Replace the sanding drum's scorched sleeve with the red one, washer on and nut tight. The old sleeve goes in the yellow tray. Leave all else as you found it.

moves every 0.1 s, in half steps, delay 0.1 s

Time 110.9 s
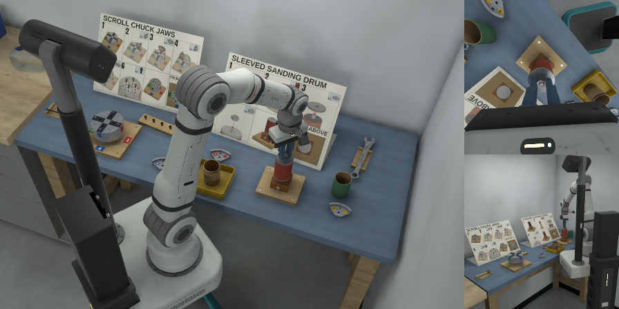C548 R547795512500600500407500462016e489685461

R500500500500608500500
R500500500500570500500
R500500500500530500500
hold
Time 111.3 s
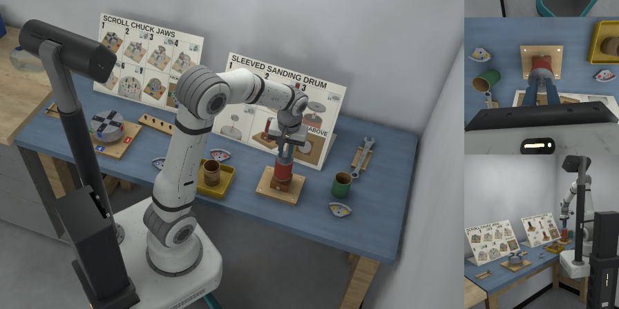C548 R547795512500600500405500530016e489685461

hold
R500500500500498500511
hold
hold
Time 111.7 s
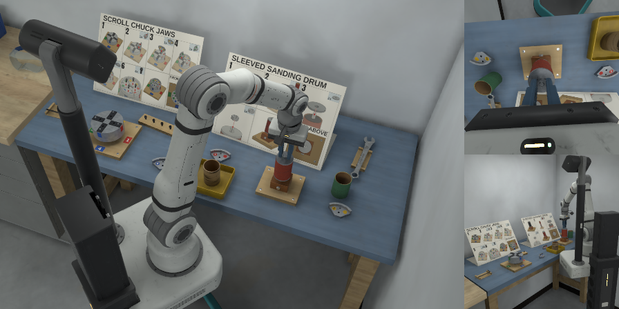C548 R547795512500600500405500533018e489685461

hold
R500500500500494500500
R500500500500456500500
R500500500500414500500
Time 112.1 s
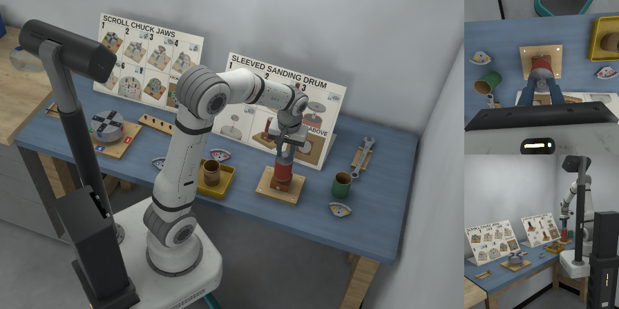C548 R547795512500600500405500531027e489685461

R500500500500390500500
R500500500500386500500
R500500500500384500500
R499500498500384500500
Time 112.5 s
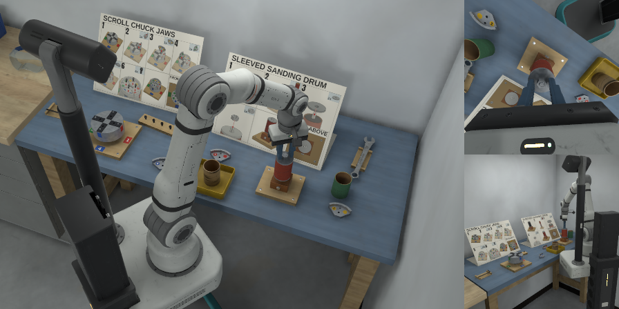C548 R547795512500600500406500465027e489685461

R499498498500384500500
R500498500500384500500
R500500500500384500500
R500500500500386500500
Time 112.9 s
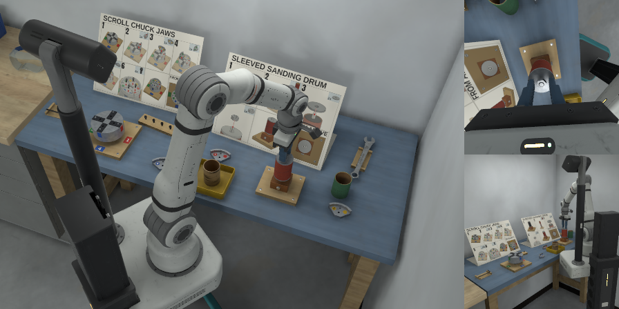C548 R547795512500600500461500408027e489684461

R500500500500386500500
R500500500500384500500
R500500500499384498500
R500500500499384498500
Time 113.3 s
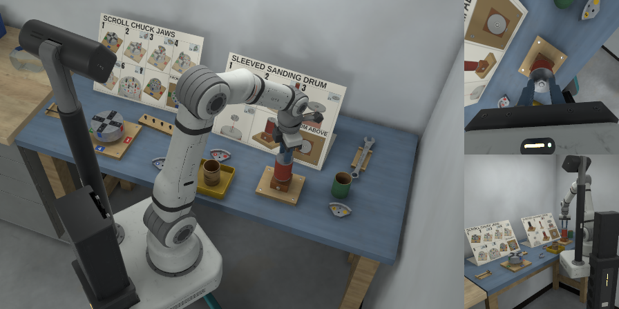C548 R547795512500600501539501408027e489685461

R498498501500384500500
R500500500498384501500
R500500500500386500500
R500500500500386500500
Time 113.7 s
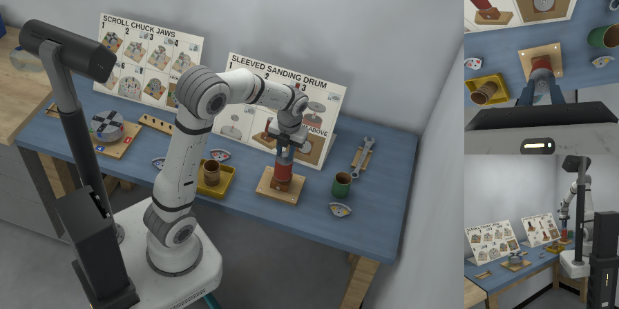C548 R547795512500600500594500465027e489685461

R499498498500384500500
R500500500499384498500
R500500500499384498500
R500500500500384500500
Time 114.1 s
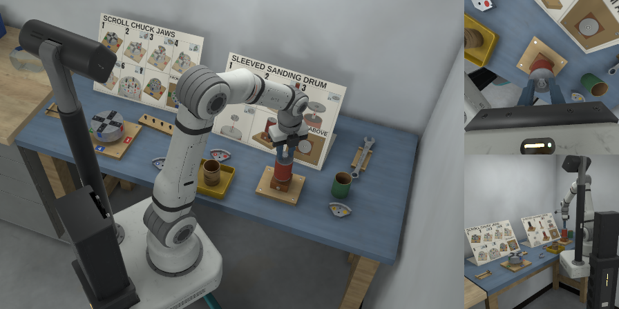C548 R547795512500600500590500543027e489685461

R500500500500384500500
R500500500500386500500
R500498500500386500500
R500498500500392500500
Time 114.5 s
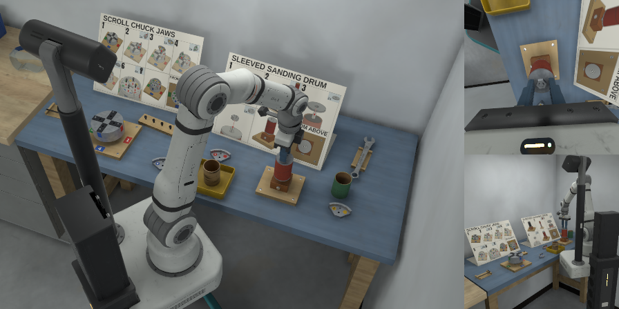C548 R547795512500600500532500595027e489685461

R500500500500428500500
hold
hold
R500500500500500500473
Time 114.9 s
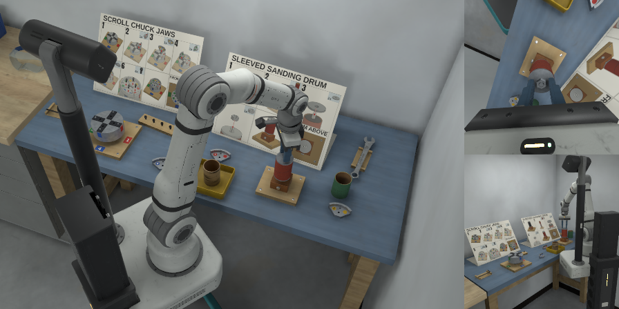C548 R547795512500600500481500598027e489685461

hold
hold
hold
R500498500
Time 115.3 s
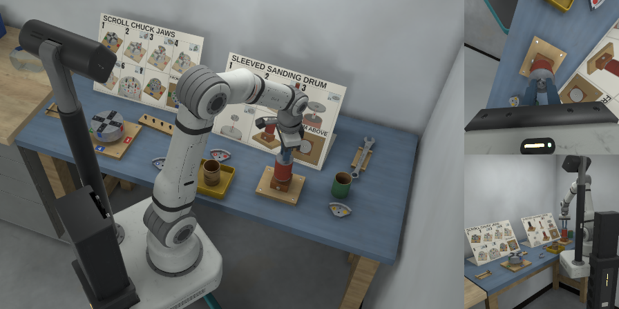C548 R547795512500600500480500598016e489685461

hold
hold
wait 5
R500496500500546500500
R500498500500590500500
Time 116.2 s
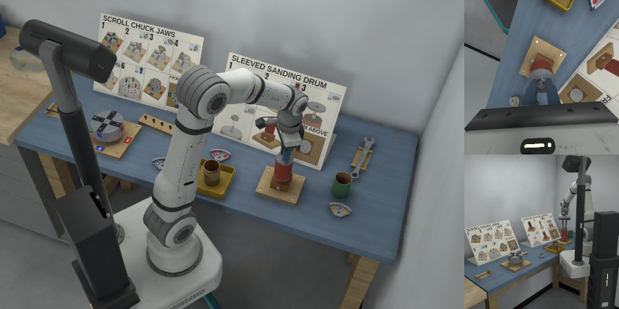C548 R547795512500600500482500598016e489685461

R500498500500614500500
R500498500500614500500
R500498500500616500500
R500498500500616500500
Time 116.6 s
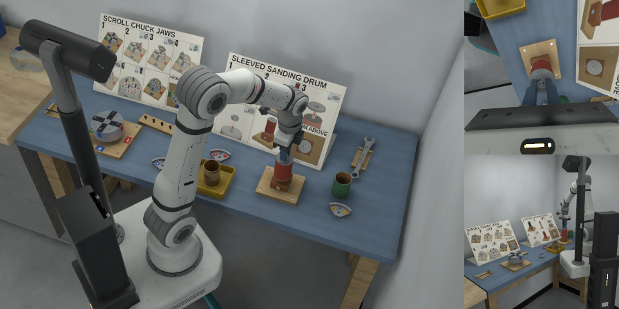C548 R547795512500600500556500583016e489685461

R500498500500616500500
R500498500500614500500
R500498500500614500500
R500498500500616500500
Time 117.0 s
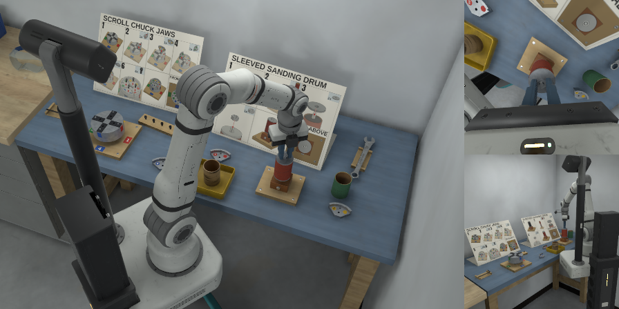C548 R547795512500600500599500517016e489685461

R500498500500616500500
R500498500500616500500
R500498500500616500500
R500498500500616500500
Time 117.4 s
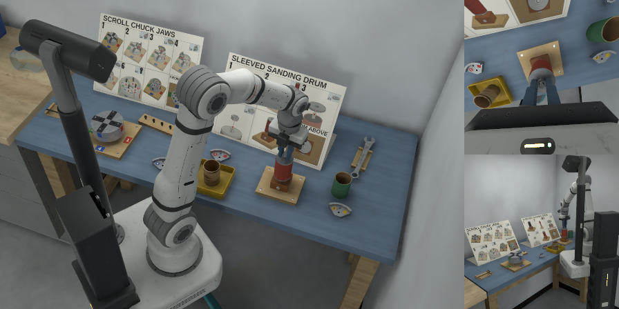C548 R547795512500600500580500440016e489685461

R500498500500616500500
R500498500500614500500
R500498500500614500500
R500498500502616499500
